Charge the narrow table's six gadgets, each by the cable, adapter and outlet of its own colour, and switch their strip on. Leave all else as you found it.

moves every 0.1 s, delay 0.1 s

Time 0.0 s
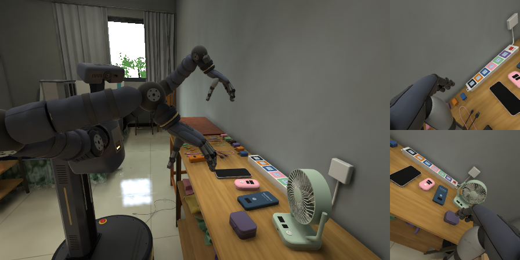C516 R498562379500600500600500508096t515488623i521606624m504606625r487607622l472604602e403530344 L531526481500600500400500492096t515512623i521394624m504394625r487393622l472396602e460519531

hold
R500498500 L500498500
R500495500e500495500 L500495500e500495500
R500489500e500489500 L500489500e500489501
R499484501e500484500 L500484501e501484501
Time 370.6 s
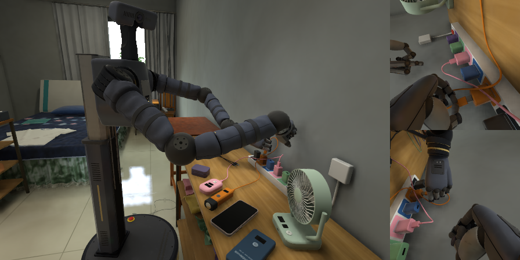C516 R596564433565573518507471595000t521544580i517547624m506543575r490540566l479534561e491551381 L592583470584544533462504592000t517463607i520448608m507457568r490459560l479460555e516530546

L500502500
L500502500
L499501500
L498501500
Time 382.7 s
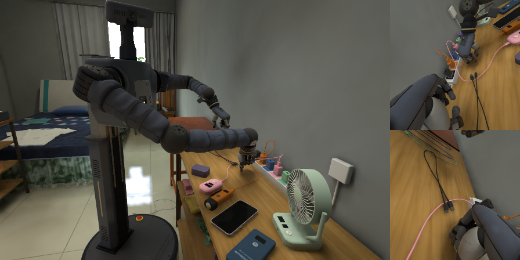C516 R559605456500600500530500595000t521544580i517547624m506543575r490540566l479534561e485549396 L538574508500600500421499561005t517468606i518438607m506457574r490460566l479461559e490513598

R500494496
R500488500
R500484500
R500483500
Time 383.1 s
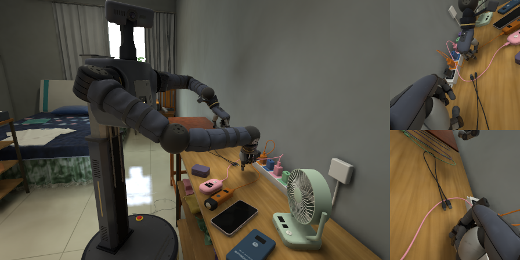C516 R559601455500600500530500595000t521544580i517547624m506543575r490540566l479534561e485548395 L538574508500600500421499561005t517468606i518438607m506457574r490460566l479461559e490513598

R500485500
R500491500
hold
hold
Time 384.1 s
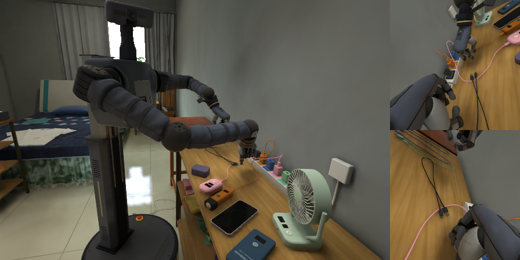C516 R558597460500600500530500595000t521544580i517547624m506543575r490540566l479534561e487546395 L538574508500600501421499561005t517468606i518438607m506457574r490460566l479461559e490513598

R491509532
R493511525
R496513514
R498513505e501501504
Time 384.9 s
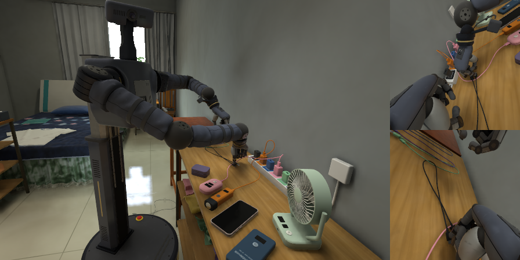C516 R554605475500600500530500595000t521544580i517546624m506543575r490540566l479534561e488547402 L538574508500600500421500561005t517468606i518438607m506457574r490460566l479461559e490513598

Re501498499
hold
R499504498
hold
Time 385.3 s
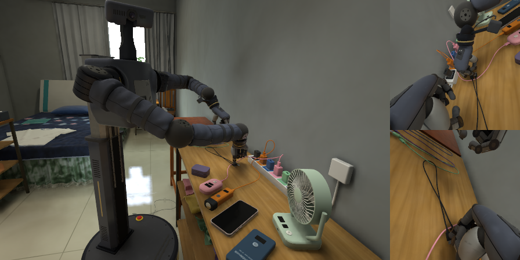C516 R554605475501600500530499595000t521544580i517546624m506543575r490540566l479534561e488546402 L538574508500600500421499561005t517468606i518438607m506457574r490460566l479461559e490513598

hold
R500504496
R501504494
R502504492
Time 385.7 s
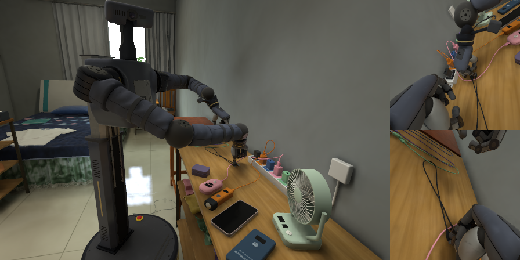C516 R554605475501600501530499595000t521544580i517547624m506543575r490540566l479534561e488546402 L538574508500600500421500561005t517468606i518438607m506457574r490460566l479461559e490513598

R503505491
R502504492
R500503496
hold
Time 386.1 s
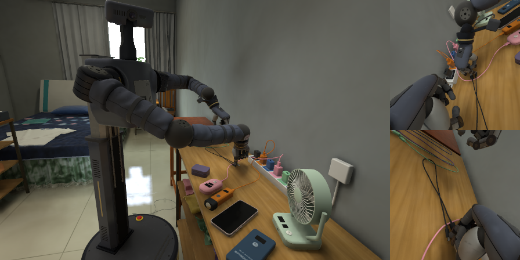C516 R555605472500600500530500595000t521544580i517547624m506543575r490540566l479534561e488546401 L538574508500600500421499561005t517468606i518438607m506457574r490460566l479461559e490513598

hold
hold
hold
hold
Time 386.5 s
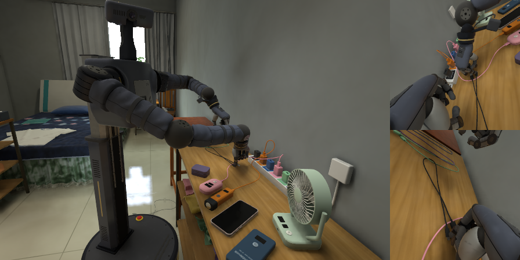C516 R555605472500600500530500595000t521544580i517547624m506543575r490540566l479534561e488546401 L538574508500600500421500561005t517468606i518438607m506457574r490460566l479461559e490513598

hold
R500495499502500499500
R500489499505500497500
R499489500509501495500
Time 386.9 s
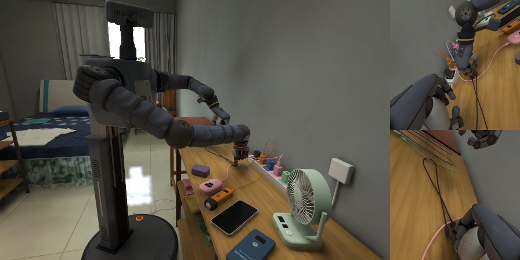C516 R555605472501600501530499595000t521544580i517547624m506543575r490540566l479534561e488546401 L538574508500600500421500561005t517468606i518438607m506457574r490460566l479461559e490513598

R498494500512501494500
R499496500513501493500
R499497500513501493500
R499497500514501493500
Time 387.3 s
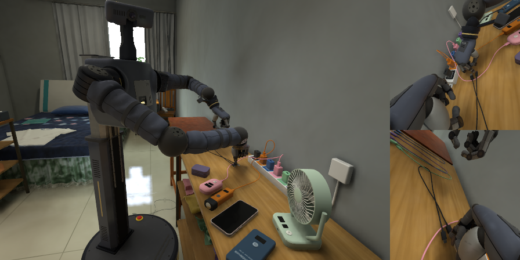C516 R555601473509598517530481593000t521544580i517547624m506543575r490540566l479534561e483551394 L538574508500600500421499561005t517468606i518438607m506457574r490460566l479461559e490513598

R499498500513501493500
R499498499511501494500
R499498500510501495500
hold
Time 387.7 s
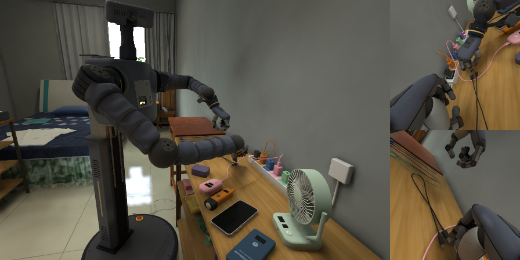C516 R555600473520591536529460587000t521544580i517547624m506543575r490540566l479534561e475561391 L538574508500600500421499561005t517468606i518438607m506457574r490460566l479461559e490513598

hold
hold
R496505500500500500500
R492510500
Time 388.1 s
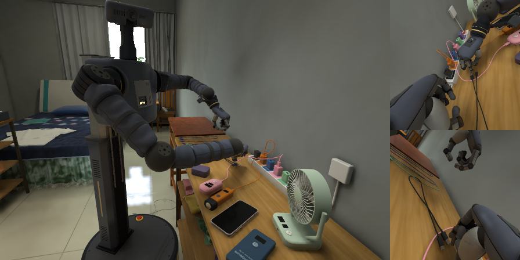C516 R555600474521590539529456585000t521544580i517547624m506543575r490540566l479534561e474562391 L538574508500600500421499561005t517468606i518438607m506457574r490460566l479461559e490513598

R493511499
R497509500
R499507500
R500505500
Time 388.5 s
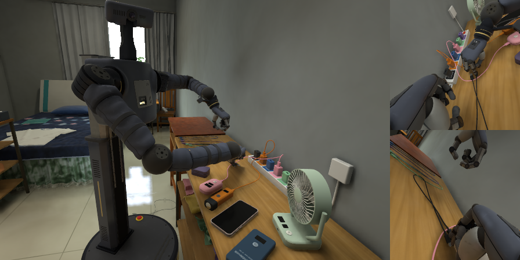C516 R553604473521590539529456585000t521544580i517547624m506543575r490540566l479534561e472564391 L538574508500600500421499561005t517468606i518438607m506457574r490460566l479461559e490513598

hold
R500502499
R501502496
R503501493
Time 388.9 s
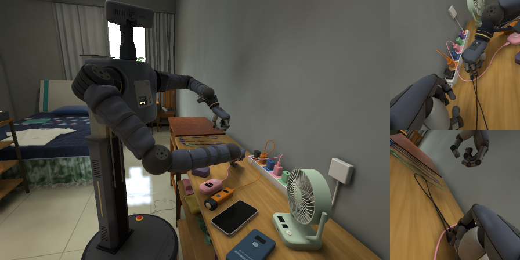C516 R553605473521590539529456585000t521544580i517547624m506543575r490540566l479534561e472564392 L538574508500600500421500561005t517468606i518438607m506457574r490460566l479461559e490513598

R504501489
R505501488
hold
R501500498
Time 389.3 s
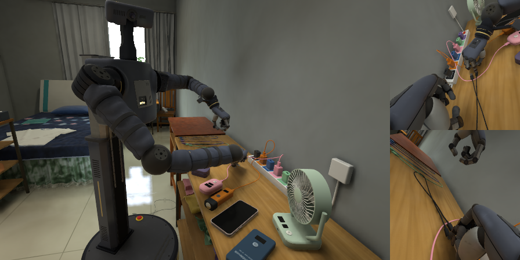C516 R554605470521590539529456585000t521544580i517547624m506543575r490540566l479534561e472564391 L538574508500600500421499561005t517468606i518438607m506457574r490460566l479461559e490513598

hold
hold
R500490499e503494494 L502505493500494500500t500503500i500497500
R500480496e504489488 L505511486499489499500
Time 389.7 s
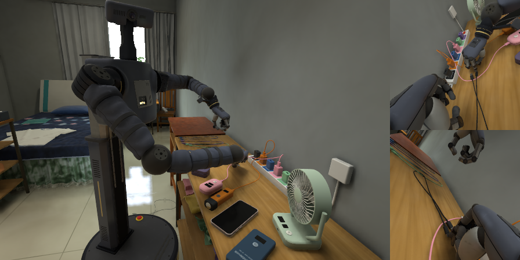C516 R555605469521590539529457585000t521544580i517547624m506543575r490540566l479534561e472563390 L538574508500600500420500561005t517468606i518438607m506457574r490460566l479461559e492514597

R500475484499501501500 L506515481499485499500t500503500
R499475470497502503500 L507516480499483499500
R498477459495503504500 L507516478498482499500
R497481454495503505500 L507516478498482499500
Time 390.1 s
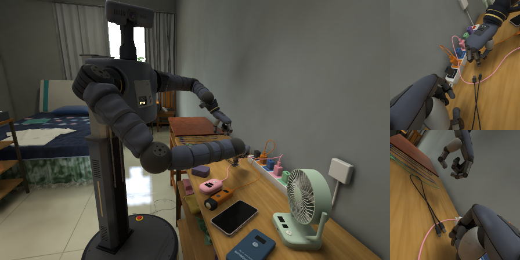C516 R554595460520591535531460586000t521544580i517547624m506543575r490540566l479534561e472556379 L541580500501600499409501541010t517471606i518435608m506457574r490460566l479461559e503520588

R497484452495503505500 L507517479498482499500
R498486451495502504500e492482474 L508517479498482499500
R497489451495502504500e492482476 L507517478498482499500
R497491450495503504500 L507517478499482499500
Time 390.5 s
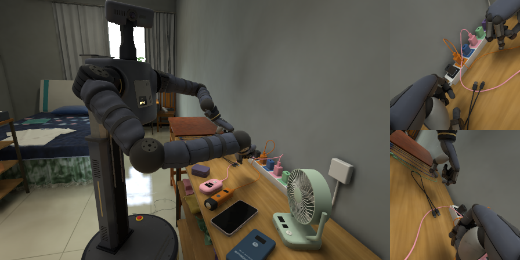C516 R553589442516595528537468587000t521544580i517547624m506543575r490540566l479534561e469551371 L544587492502600496402503519010t517471606i518435608m506457574r490460566l479461559e511526579

R498494450495503505500 L507517479499482500500
R498497449494503505500 L507516479498482500500e516517464
R498501449494503504500 L507516479497482499500
R497504450495503504500 L508516478498482499500
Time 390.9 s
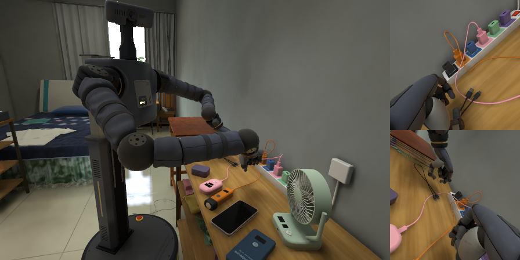C516 R552586420511597520542477588000t521544580i517547624m506543575r490540566l479534561e465545362 L547594483504600494400503492010t517471606i518435608m506457574r490460566l479461559e519535564

R497508450495503504500 L507516479498483500500
R497511451494503503500e495491491 L506516481498484500500
R498514452494503503500 L504517488498489500500
R498516453494503504500 L501517494499495500500
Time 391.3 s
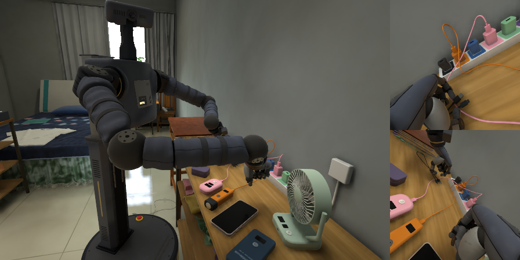C516 R551590395506599511548487587000t521544580i517547624m506543575r490540566l479534561e462541357 L551602473506599492407503464010t517471606i518435608m506457574r490460566l479461559e522544547

R497519454494503504500 L501511499500498500500
R498520456494503503500 L500504500
R498518462495503503500
R498514472496502502500
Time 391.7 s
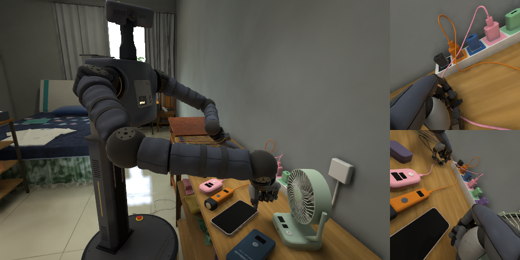C516 R550597378502600504552496585000t521544580i517547624m506543575r490540566l479534561e462541357 L551606472506599492408503461010t517471606i518435608m506457574r490460566l479461559e522546546

R499508485
hold
hold
hold
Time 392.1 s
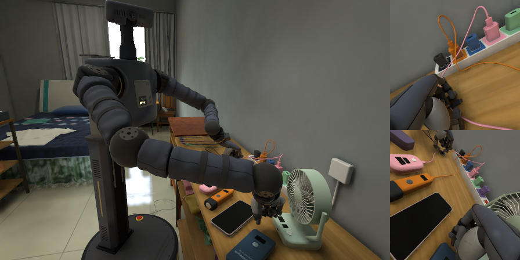C516 R550601370500600500553499585000t521544580i517547624m506543575r490540566l479534561e463541358 L551606472506599492408503462010t517471606i518435608m506457574r490460566l479461559e522546546

L508503492
L515507485
L512511487
L504512496
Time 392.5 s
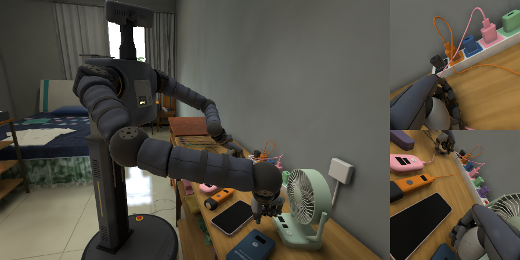C516 R550601370500600500553500585000t521544580i517547624m506543575r490540566l479534561e463541358 L555608468506599492408503462010t517471606i518435608m506457574r490460566l479461559e522547542

L498508507e499500506
L494503515e499497514
L493500517
L493500517
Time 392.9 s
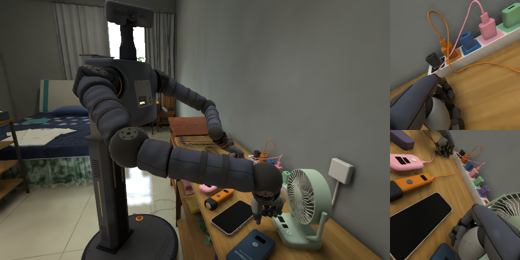C516 R550601370500600500553500585000t521544580i517547624m506543575r490540566l479534561e463541358 L554610471506599492408503462010t517471606i518435608m506457574r490460566l479461559e522547544

L494500516
L494501514
L496502509
Li499500500
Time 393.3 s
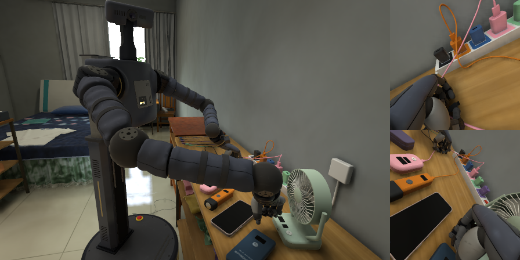C516 R550601370500600500553500585000t521544580i517547624m506543575r490540566l479534561e463541358 L552610477507599492408503462010t518471606i518435607m506457574r490460566l479461559e520547551

L500502501i499499501
hold
hold
L498502501t500495500i501505500
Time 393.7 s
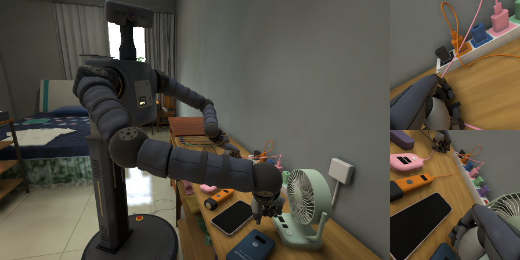C516 R550601370500600500553500585000t521544580i517547624m506543575r490540566l479534561e463541358 L551611478507599492408503462010t518471606i517435608m506457574r490460566l479461559e520547551

L497502501
Li501505500
Li500505500
Li500505500
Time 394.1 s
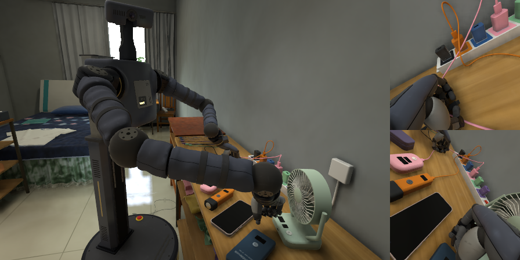C516 R550601370500600500553500585000t521544580i517547624m506543575r490540566l479534561e463541358 L550611478506599492408503462005t519468606i518439608m506457574r490460566l479461559e520547551

Lt499498500i500505500
Lt499497500i501505500
Lt499500500i500501499
Lt500496498i501504497m500500498r500500499l500499499
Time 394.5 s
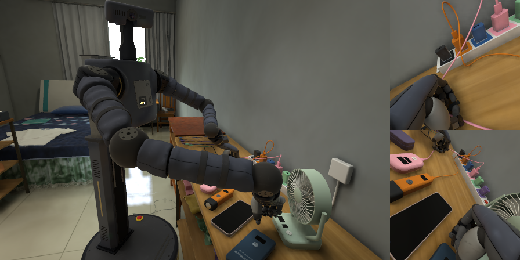C516 R550601370500600500553500585000t521544580i517547624m506543575r490540566l479534561e463541358 L551611478506599492408503462001t518467606i519444608m506457574r490460566l479461559e520547551

Lt500493497i501507496m500500497r500500497l501500497
L500499500t500492496i501508496m500500497l501499497
L500495500m500500497r500500497
L501489498t500493497i501506497m500500497r500500497l501499498
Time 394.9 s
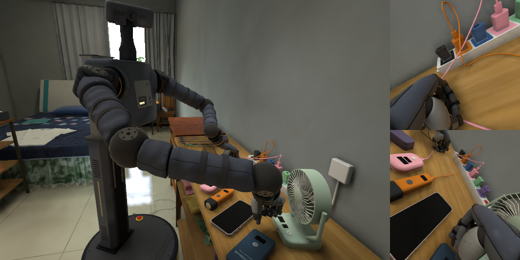C516 R550601370500600500553500585000t521544580i517547624m506543575r490540566l479534561e463541358 L551610478506599492408503462000t518466606i519445607m506457571r490460563l479461557e520547552

L501485497t500496498i500504498m500500497l500500498
L502480495t500497499i500503499m500500497r500500497l500500498
L503476493m500500497l500500498e506490496
L503476493m500500497r500499498l500499498e507488496
